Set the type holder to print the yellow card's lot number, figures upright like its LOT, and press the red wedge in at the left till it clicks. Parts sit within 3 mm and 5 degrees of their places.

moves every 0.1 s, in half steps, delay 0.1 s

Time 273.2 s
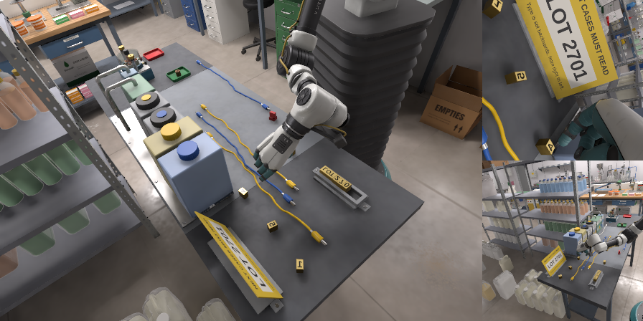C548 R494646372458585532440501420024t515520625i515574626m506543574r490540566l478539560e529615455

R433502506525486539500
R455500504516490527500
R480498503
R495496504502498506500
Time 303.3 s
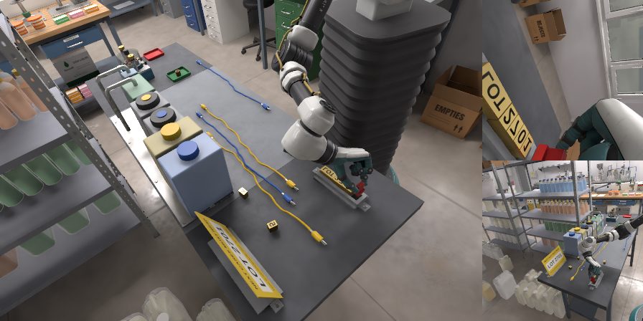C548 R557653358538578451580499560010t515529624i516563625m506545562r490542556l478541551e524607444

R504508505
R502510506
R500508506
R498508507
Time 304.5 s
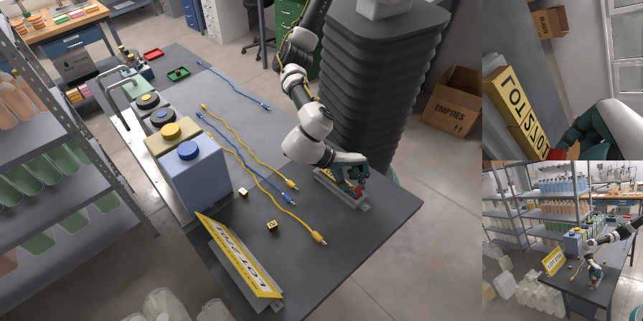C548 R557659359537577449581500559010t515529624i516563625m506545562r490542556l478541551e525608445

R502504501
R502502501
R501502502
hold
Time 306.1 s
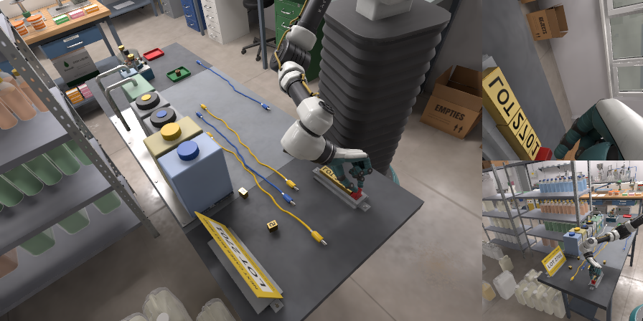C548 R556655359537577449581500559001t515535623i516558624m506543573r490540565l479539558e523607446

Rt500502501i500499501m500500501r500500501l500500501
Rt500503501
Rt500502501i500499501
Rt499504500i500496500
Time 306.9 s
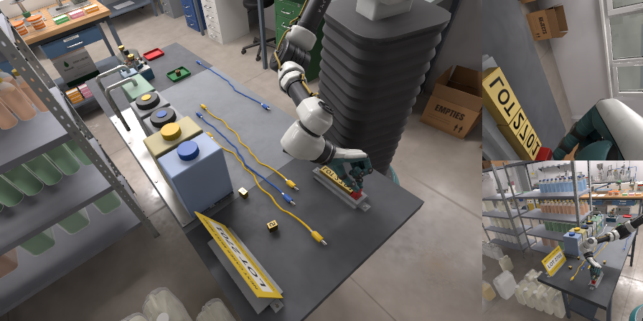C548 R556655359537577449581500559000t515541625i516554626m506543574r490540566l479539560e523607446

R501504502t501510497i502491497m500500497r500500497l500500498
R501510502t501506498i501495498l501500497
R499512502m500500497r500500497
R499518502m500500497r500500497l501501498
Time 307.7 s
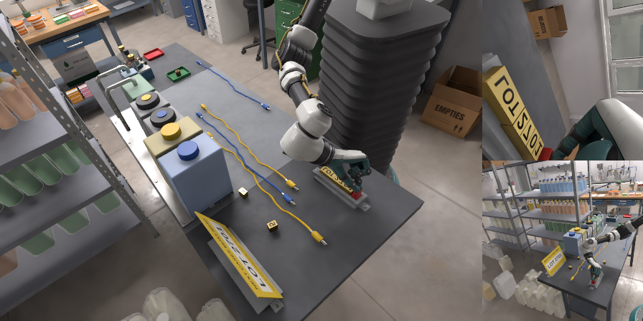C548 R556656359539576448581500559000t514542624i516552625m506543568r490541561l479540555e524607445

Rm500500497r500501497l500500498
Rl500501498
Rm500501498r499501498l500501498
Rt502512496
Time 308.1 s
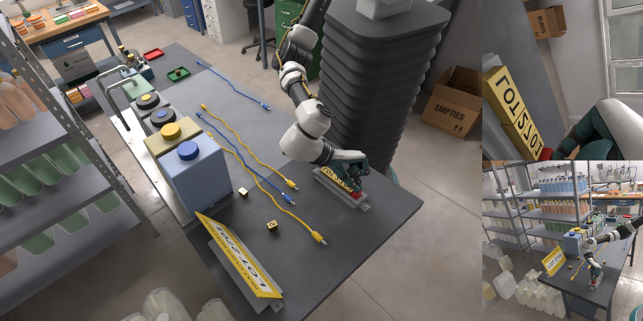C548 R556656359539576448581500559000t514543625i516552626m506544564r490542557l478541552e524607445

Rt501505498i501495498m500501499r500501499l500501499
Rt501504498i501496498m500500501r500500501l500500501
Ri501496499m500500503r500499503l501499502
R498522501l501499503
R501512502m500500503
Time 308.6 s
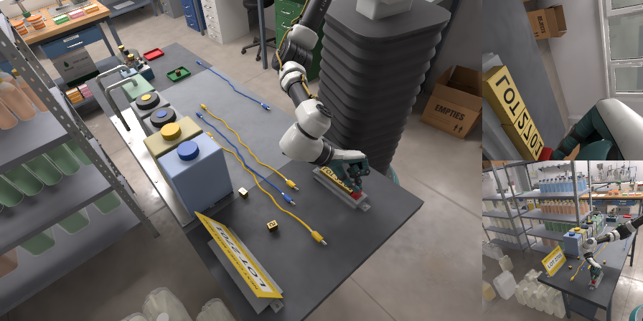C548 R556656359539576448581500559000t514542624i516553626m506544566r490541559l479541553e524607445

R502502501t501503499i501498499r500500501
R503494503t501496500i500504500m500499504r500500502l501499502
R503490503t500490500i499510500m500500505r500498504l500499504
Rt500484500i499515500m500500506l500499504
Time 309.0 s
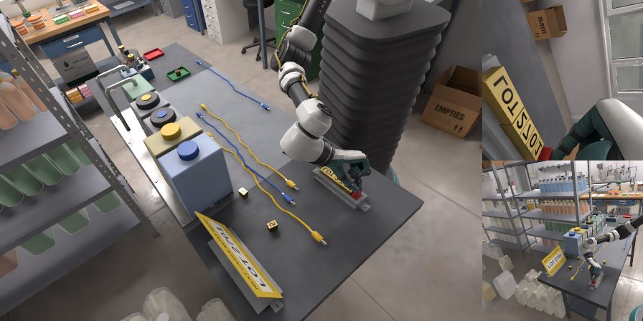C548 R556656359537577449581500559000t515538624i516556626m506544571r490541562l479540556e523607446

Ri499513500m500499503r500499503l500499503
Rt500493500i499507500m500500502r500500502l500500502
hold
R502496501r500501501
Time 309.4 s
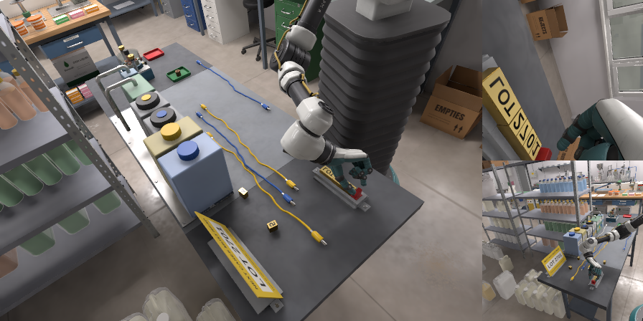C548 R556655359537577449581500559016t515525624i515568626m507544574r490540565l478539560e523607446

R502500501t500498500i500503500
R502506501
R501514502
R501518502
R502518501t501505500i500495500
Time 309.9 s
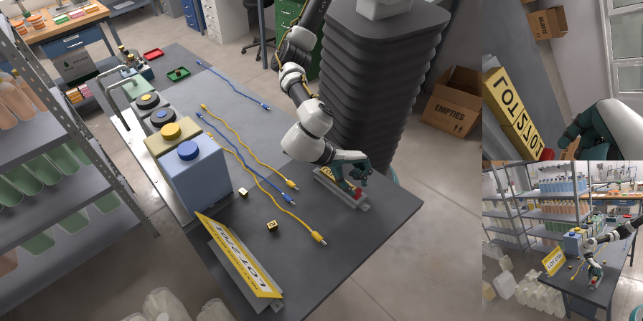C548 R556657359537577449581500559019t515524624i515571626m507544575r490540566l478539560e524608445

R502514501
R502506501t500505500i500495500
Rt500504500i500495500
Rt500499500i500495500
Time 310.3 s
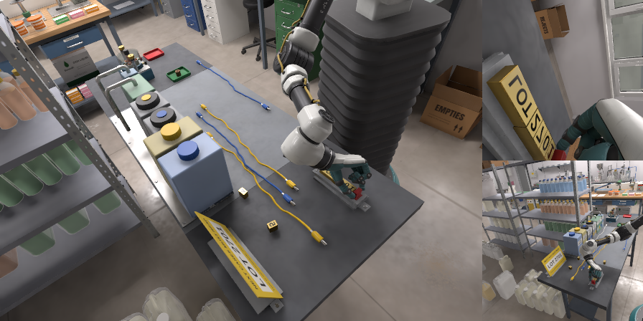C548 R556660359537577449581500559012t515528624i515566626m507544575r490540566l478539560e526609445

Rt500501499i500498499
Rt501506498i501494498m500500499r500500499l501500499
R500496500t501511497i501490497m500500497r500500497l501500497
R500494500t501512497i502488497
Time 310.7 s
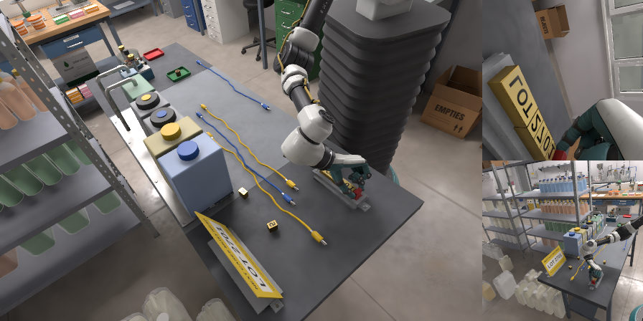C548 R556660359537577449581500559010t515529624i515564626m507544573r490540564l479539559e526609445

R501494502m500500497r500500497l501500497
Ri502488496m500500497r500500497l500500498
Rm500500497l500500498
Rm500500497r500500497l500500498
hold
Rm500500497r500501497l500501498
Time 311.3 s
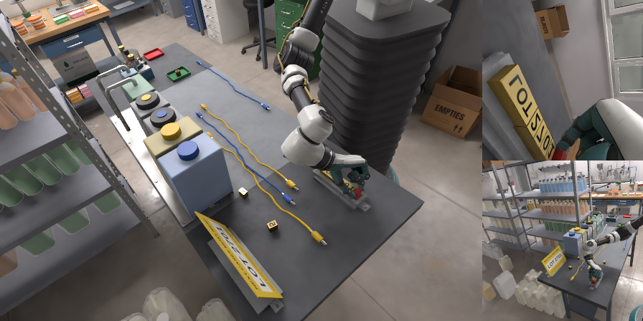C548 R556660359537577449581500559009t515530624i516564625m507544567r490540559l479540554e526608445

Rt500508498i501491498
Rt500503499i500497499m500500501r500500501l501500500
Rt500499500i500501500l500499501
R502488501t500497500i500503500
R501476504t500495500i500504500
R494458508t500491500i500509499m500500502r500500502l500500502
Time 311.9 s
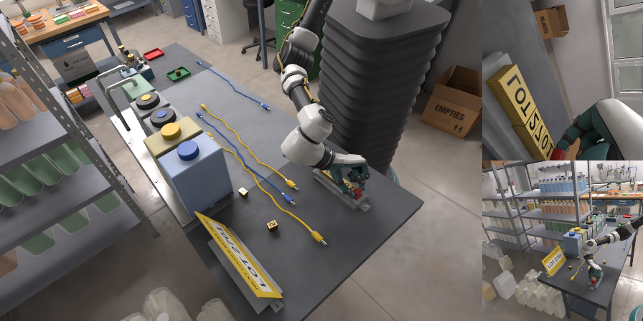C548 R556658359537577449581500559014t515527624i515567626m507544568r490540559l478539554e525608445

R481442514i500507500r500500504l500500503
R460428521501500502500m500499505r500500504l500500503
R448422529r499501503l500500503
R450424529r500500502
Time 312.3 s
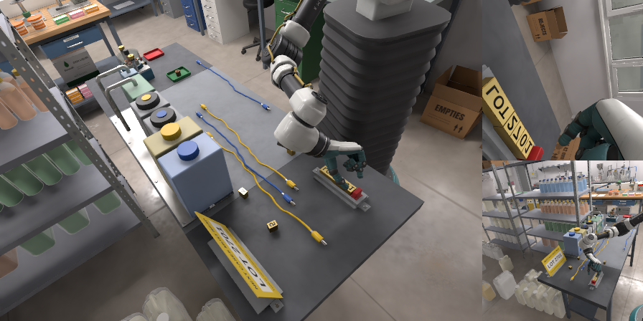C548 R550646362536578449581501559024t515520624i515574626m507543573r490540564l478539558e513600449

R463430523r500500502
R479448514l501500501
R493464506m499500501
R501482504
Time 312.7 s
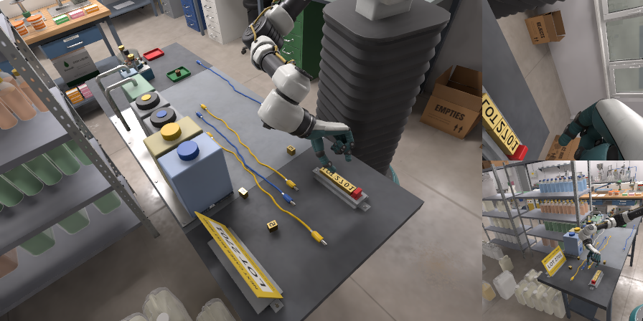C548 R544636366537578449581501559025t515519624i515574626m506543574r490540566l479539559e504590452

hold
hold
hold
hold
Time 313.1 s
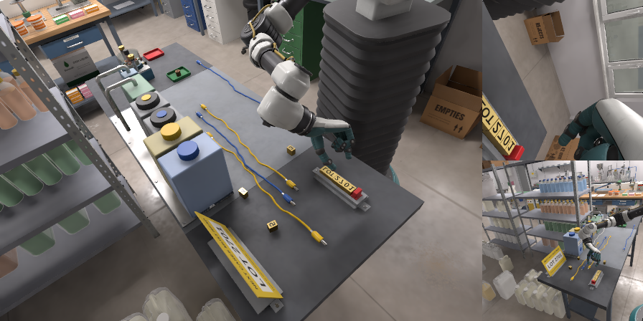C548 R544635366537578449581501559025t515519624i516574626m506543574r490540566l479539559e503589452

hold
hold
hold
hold
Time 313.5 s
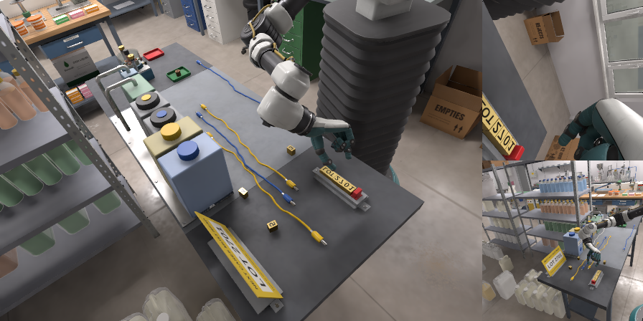C548 R544635366537578449581500559025t515519624i516574626m506543574r490540566l479539559e503589452

hold
hold
hold
hold
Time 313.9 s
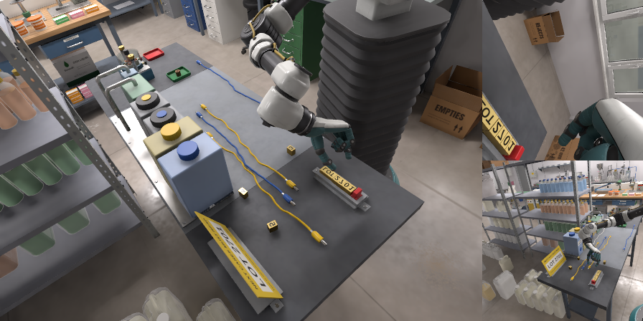C548 R544635366537578449581500559025t515519624i516574626m506543574r490540566l479539559e503589452

done
